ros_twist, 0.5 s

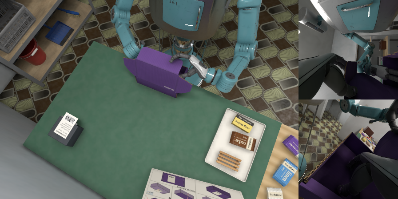R 391 -34 869, 1 0 -100, 9 100 0, 61, tips 15 10 124, 21 86 125, 4 86 125. L 409 87 1073, 38 -82 -43, 54 57 -62, 58, tips 10 -11 124, 22 -85 126, 4 -84 125. Base. Camera 790 201 1847, -25 -20 -95, -41 91 -8

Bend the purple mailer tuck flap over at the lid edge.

right_twist: {linear: {x: 0.000, y: 0.000, z: 0.000}, angular: {x: 0.00, y: 0.00, z: 0.00}}
right_gripper: {position: 0.063}
right_thumb: {thumb_x: 0.000, thumb_y: 0.000, thumb_z: 0.000}
right_index: {index_x: 0.000, index_y: 0.000, index_z: 0.000}
right_middle: {middle_x: 0.000, middle_y: 0.000, middle_z: 0.000}
left_twist: {linear: {x: 0.030, y: -0.001, z: -0.083}, angular: {x: 0.00, y: 0.39, z: 0.01}}
left_gripper: {position: 0.058}
left_thumb: {thumb_x: 0.014, thumb_y: -0.001, thumb_z: 0.003}
left_index: {index_x: -0.002, index_y: 0.003, index_z: -0.001}
left_middle: {middle_x: 0.000, middle_y: 0.000, middle_z: 0.000}
cmd_vel: {linear: {x: 0.000, y: 0.000}, angular: {z: 0.000}}
